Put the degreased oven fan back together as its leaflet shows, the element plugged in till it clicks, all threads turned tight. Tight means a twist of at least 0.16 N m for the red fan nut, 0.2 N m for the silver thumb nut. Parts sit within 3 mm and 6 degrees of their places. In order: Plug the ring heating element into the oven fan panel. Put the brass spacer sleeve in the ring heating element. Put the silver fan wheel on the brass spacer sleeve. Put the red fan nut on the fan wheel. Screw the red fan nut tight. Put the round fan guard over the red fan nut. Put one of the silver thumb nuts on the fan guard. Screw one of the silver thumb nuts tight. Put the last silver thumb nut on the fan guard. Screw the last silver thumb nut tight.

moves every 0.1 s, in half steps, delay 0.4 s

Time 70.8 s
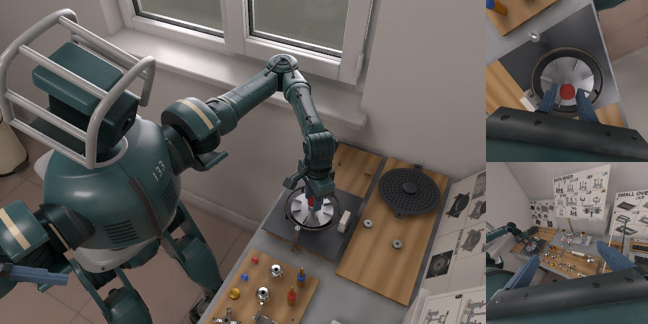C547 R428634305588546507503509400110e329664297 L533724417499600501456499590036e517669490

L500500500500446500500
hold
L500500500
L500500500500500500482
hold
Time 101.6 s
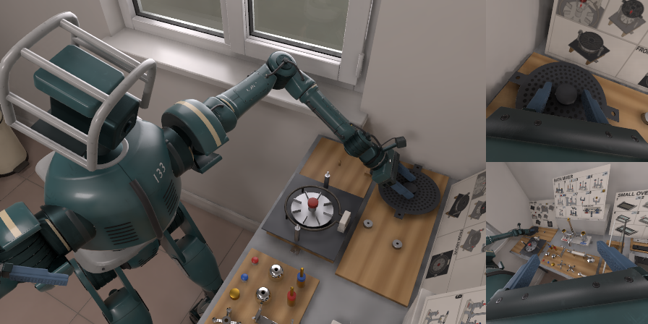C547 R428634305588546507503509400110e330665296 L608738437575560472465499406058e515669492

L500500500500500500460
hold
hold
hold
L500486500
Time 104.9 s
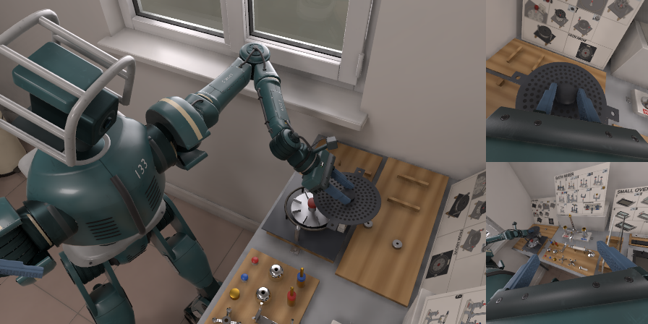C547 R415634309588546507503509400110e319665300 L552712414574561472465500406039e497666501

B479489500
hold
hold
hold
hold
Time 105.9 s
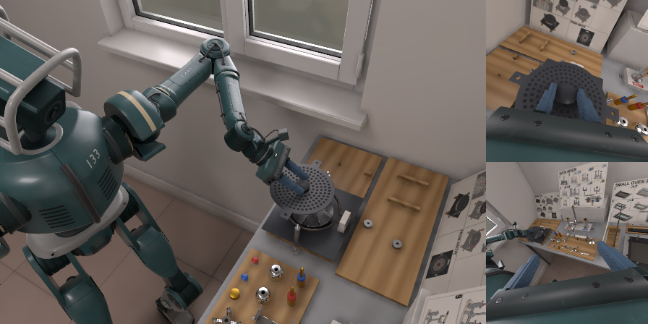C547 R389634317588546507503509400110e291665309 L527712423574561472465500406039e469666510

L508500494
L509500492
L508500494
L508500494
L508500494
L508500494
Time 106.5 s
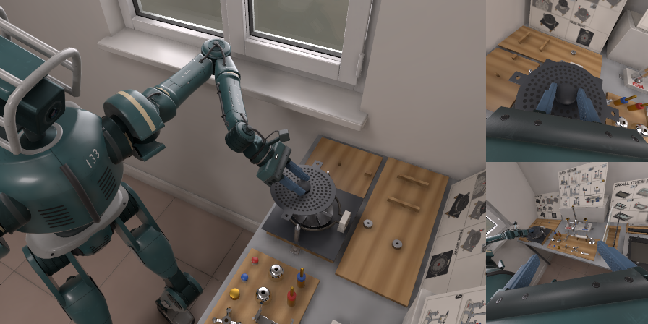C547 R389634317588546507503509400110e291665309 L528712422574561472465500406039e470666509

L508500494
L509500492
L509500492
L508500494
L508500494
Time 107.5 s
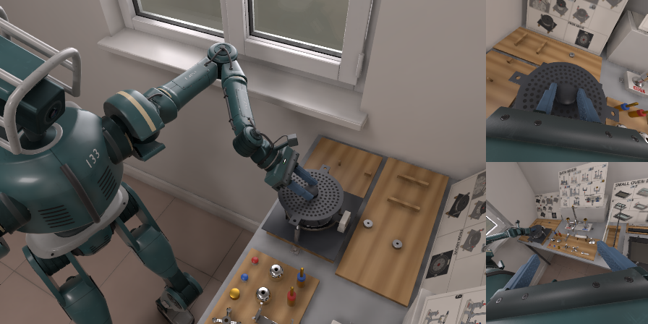C547 R389634317588546507503509400110e291665309 L533713418574561472465500406039e475668506

L501506498
L500504500
hold
L499502502
L499504502
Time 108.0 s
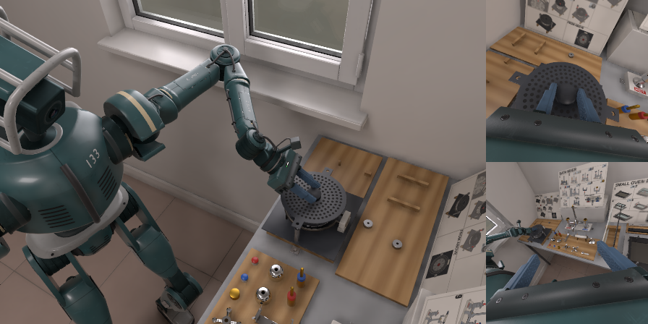C547 R389634317588546507503509400110e291665309 L534714417574561472465500406039e477668504

L500506500
L498508499
L498510499
L500510500
L500510500
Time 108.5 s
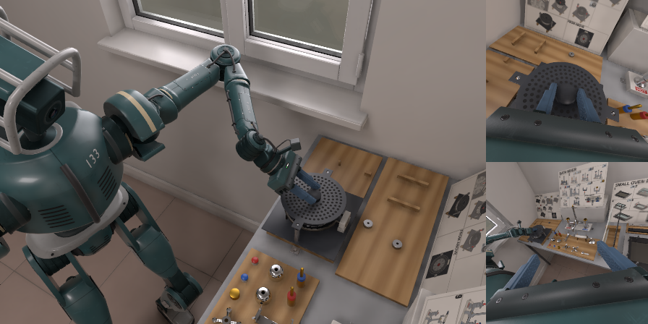C547 R389634317588546507503509400110e291665309 L534716417574561472465500406039e477668504

L500508500
hold
hold
L500500500500500500500
hold
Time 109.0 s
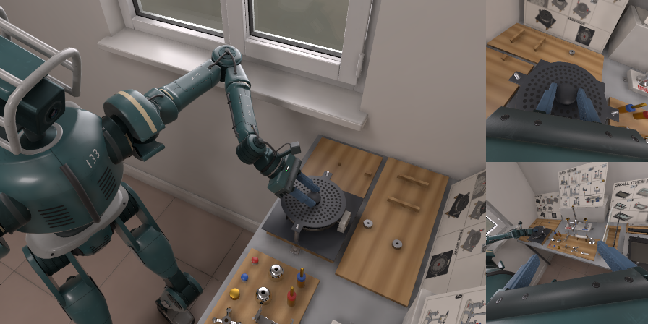C547 R389634317588546507503509400110e291665309 L534718417575561472465500406039e477669504

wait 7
L500500500500500500519
hold
hold
hold
L500494500
L500482500
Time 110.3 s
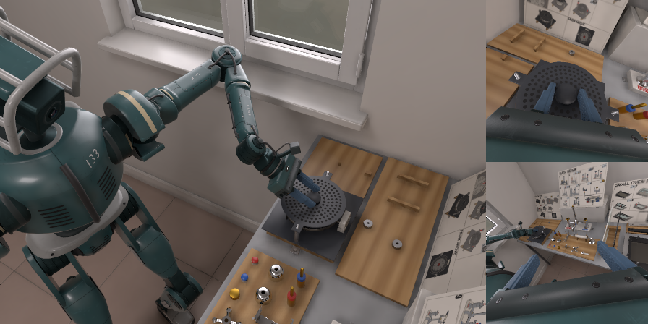C547 R389634317588546507503509400110e291665309 L534718417575560472465500406048e477669504

L503474503502498504489
L505476507502496513500
L505482510503492521500
L501492511505490528500
L498500509507488532500
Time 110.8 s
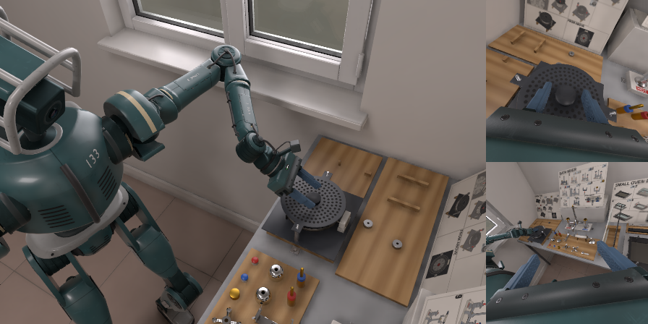C547 R389634317588546507503509400110e291665309 L534716417574561472465500406057e477668504

L498504509507488535500
L498504509507488535500
L498502509507488535500
L498502509507488535500
L498502509505488534500
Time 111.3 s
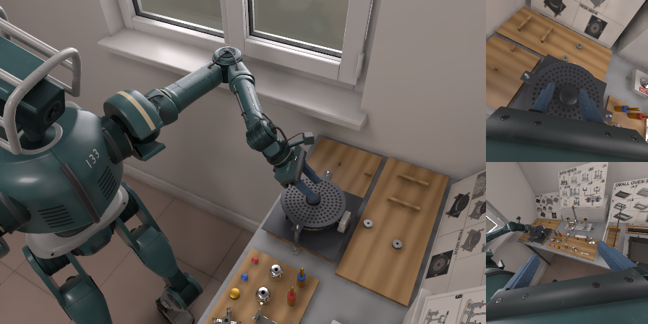C547 R389634317588546507503509400110e291665309 L535713419560577481474497404047e479669502

L498504509507488532500
L496504510508488533500
L496502510507488535500
L496500510505488534500
L498500509505488531500
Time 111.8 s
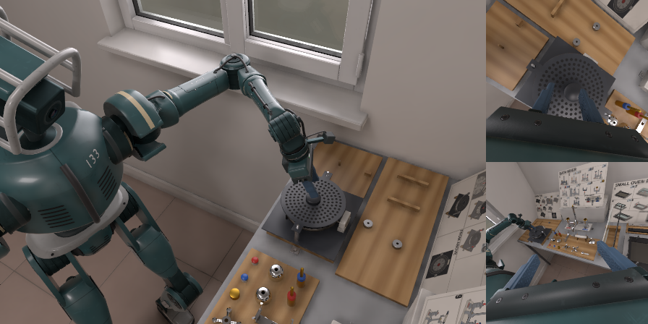C547 R389634317588546507503509400110e291665309 L534714422535593491485495401047e485670496

L496500507506490526500
L498500506504494520500
L500500503502496510500
L500500500
hold
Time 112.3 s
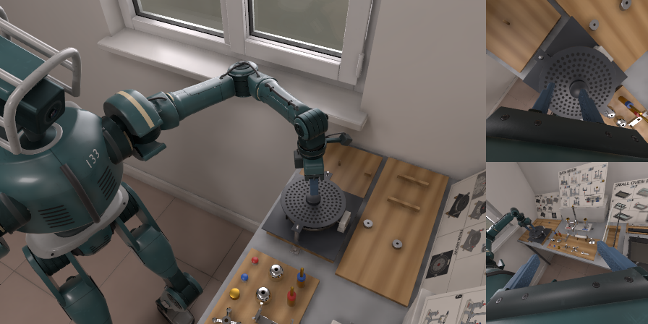C547 R389634317588546507503509400110e291665309 L533714424506600498497498400047e490672488

hold
B502501500
B511505500
B524512500
B537518501
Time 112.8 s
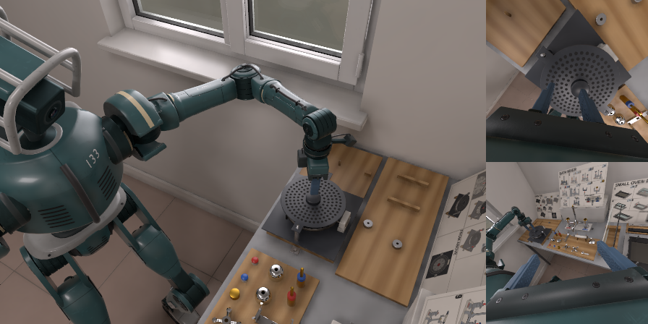C547 R389634317588546507503509400110e291665309 L533714424499600500499500400047e492672485

B547523501
B553525501
B553525500
B548523500
B538519501
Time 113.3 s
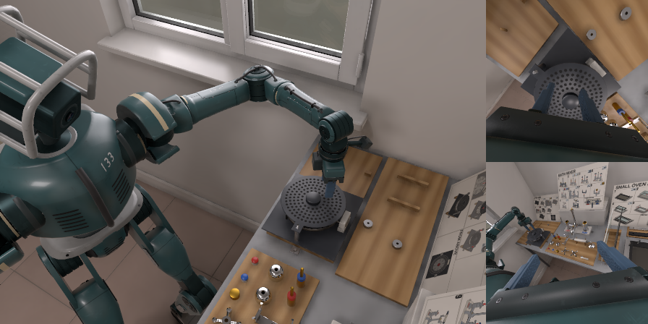C547 R401634313588546507503509400110e300665305 L545714421499600500500500400047e501672482

B526513501
B512506500
hold
hold
hold
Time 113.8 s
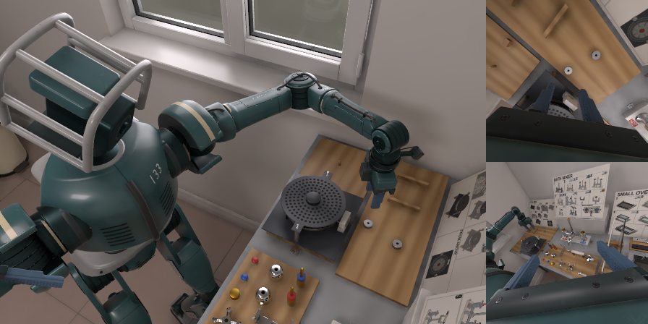C547 R428634304588547508504509401110e328665296 L571714411499600500500500400047e528672473

hold
hold
hold
L500510500
L499526502
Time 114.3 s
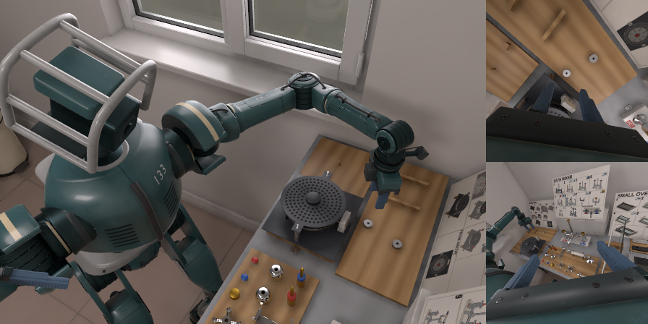C547 R428634303588546508504509401110e331665295 L572714411499600500500500400047e531672472

L497546500
L497558500
L497564500
L496562502498502499500
L497548500
L499530502
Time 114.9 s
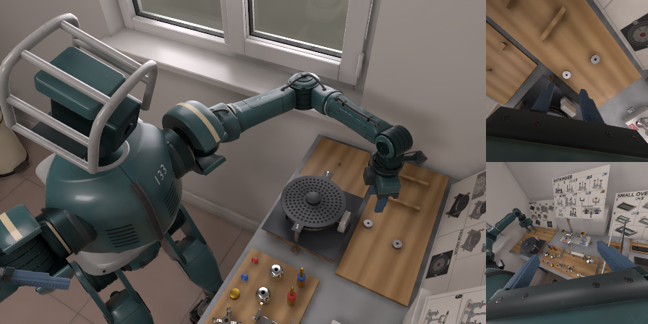C547 R429634303588546508504509400110e331665294 L572719411499600500500500400047e530673473

L500514500
hold
hold
L500514500500500500496
L499530502
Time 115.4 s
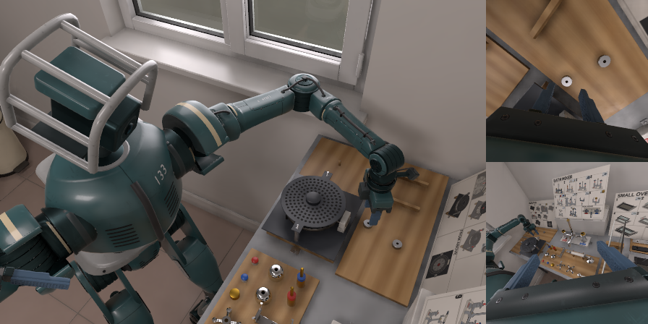C547 R429634303588546508504509400110e331665295 L571733411499600499499499400047e530675474

L499540502503500500500
L502538501
L501534498500500500500
L500528500
L500516500
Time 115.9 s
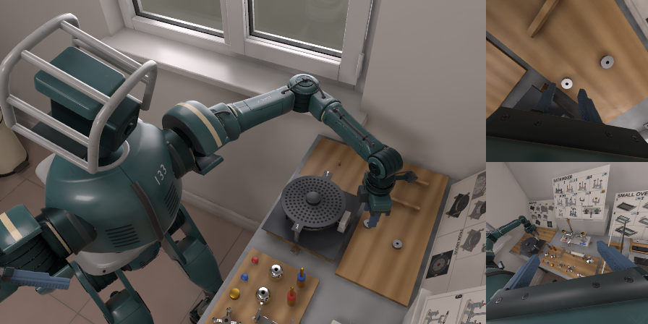C547 R429634303588546508504509400110e331665295 L571736411499600499499499400043e530675474

L500506500
hold
L500500500500500500460
L500498500500500500460
L500498500500500500460
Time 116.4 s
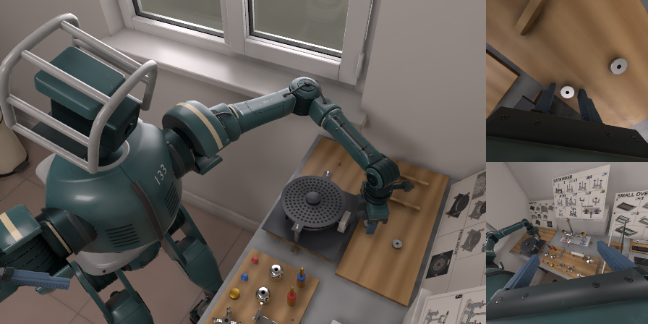C547 R429634303588546508504509400110e331665295 L571744411499600500499500400043e530677473

L500500500500500500467
hold
hold
hold
hold
L500484500
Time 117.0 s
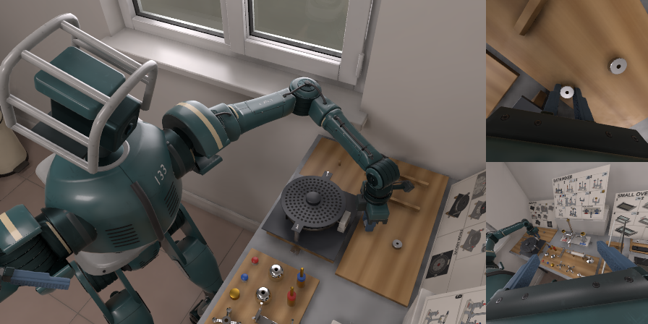C547 R429634303588546508504509400110e331665295 L571744411499600500499500400024e530677473

L500466500
L500444500
L500428500
L500410500
L499402502500498500500
L495412506500496500500
L490432512500492500500
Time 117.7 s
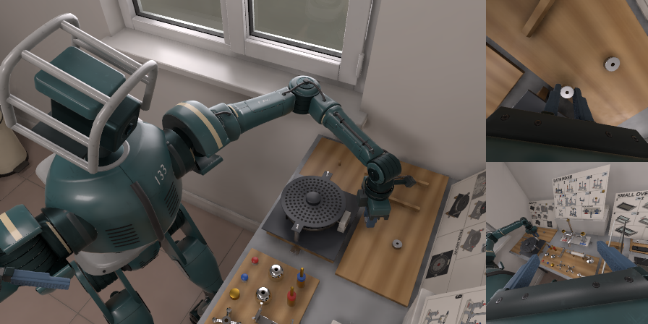C547 R429634303588546508504509400110e331665295 L571738411499600500499500400024e530676473

L488460514500482500500
L488482511500470500500
L489494509502464501500
L488494511502464501500
L487496512500464500500
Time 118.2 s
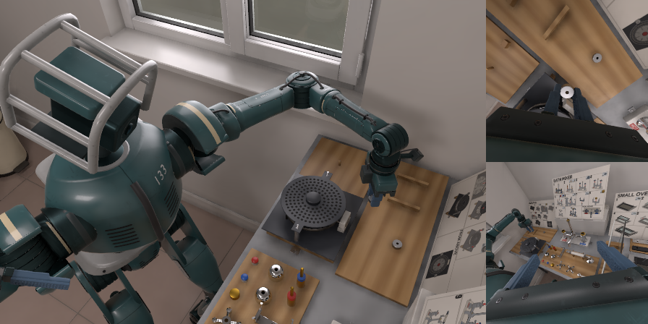C547 R429634303588546508504509401110e331665294 L570716413500600500502500400024e529672475

L487498512500464500500
L485498514499464502500
L486498517499464502500
L484500515500464500500
L484500515500464500500
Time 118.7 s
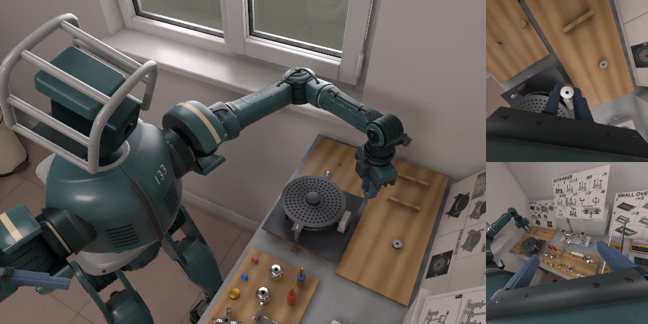C547 R429634303588546508504509401110e331665295 L567712416500600501532501405024e527671478

L484500515500464500500
L486500517500462500500
L484500515500464500500
L484500515500464500500
L484500515500464500500
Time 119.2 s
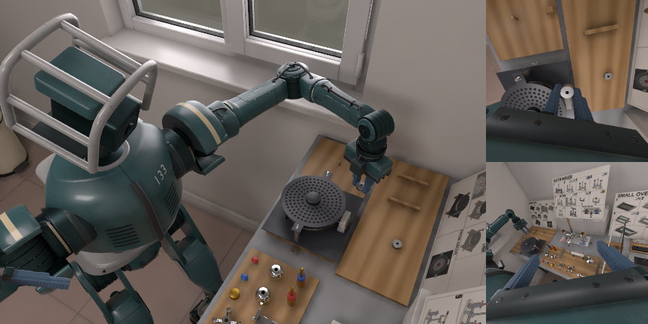C547 R429634303588546508504509401110e331665295 L563712420499600500562500421024e524670482

L484500515500464500500
L484500515500464500500
L484500515500464500500
L484500515500464500500e486500517
L486500517500464500500e484502515
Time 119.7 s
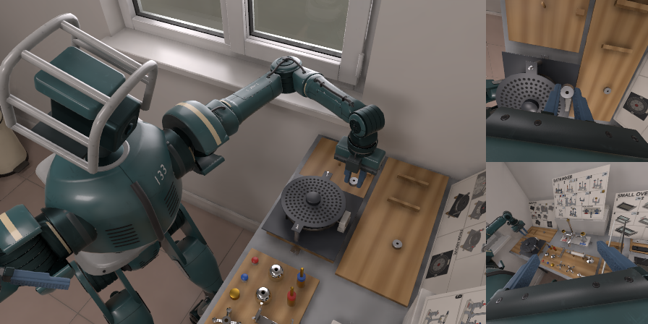C547 R429634303588546508504509401110e331665295 L559712424500600500585500447024e520668487

L486498517499464502500
L484500515499464502500
L484500515500464500500
L484500515500464500500
L484500515500462500500
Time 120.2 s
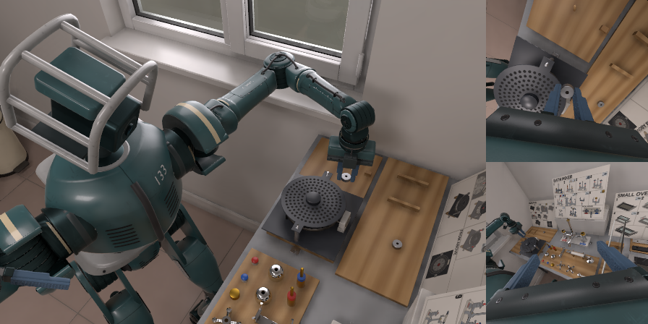C547 R429634303588546508504509401110e331665294 L555712428500600500597500478024e515667491

L484500515500464500500
L484500515500464500500
L484500515500464500500
L488500514500470500500
L491500511500478500500e489502506
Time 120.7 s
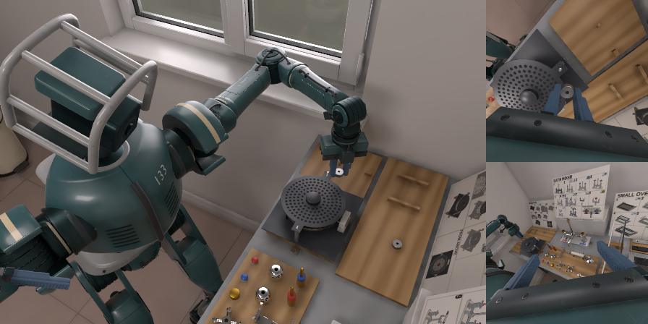C547 R429634303588546508504509400110e331665294 L551712432499600500599501512024e510666495

L495500506500486500500e495504503
Le499506502
hold
hold
hold
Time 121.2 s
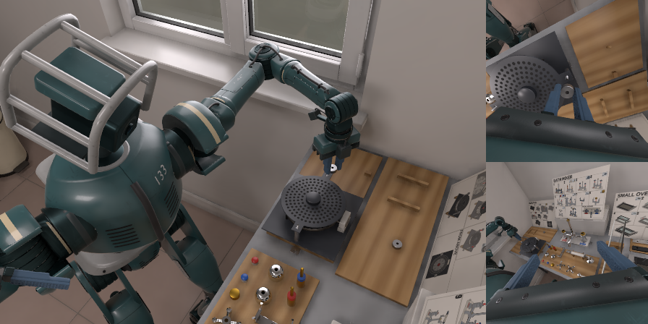C547 R429634303588546508504509401110e331665294 L547712436500600500592500540024e506665498

L499502502
L497506503
L496508505
L495510506
L495510506
L496508505
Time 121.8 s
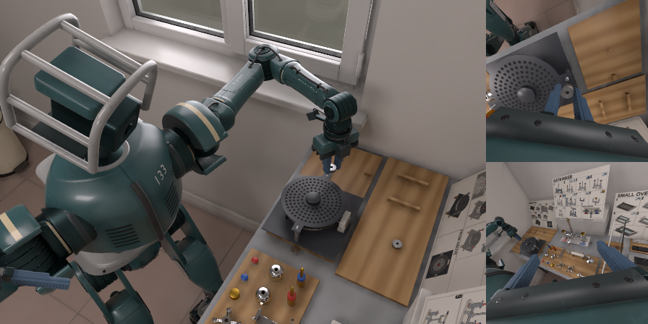C547 R429634303588546508504509400110e331665295 L547713436500600500591500542024e505665498

L499508504
L499508504
L497508503
L499508502
L500506500
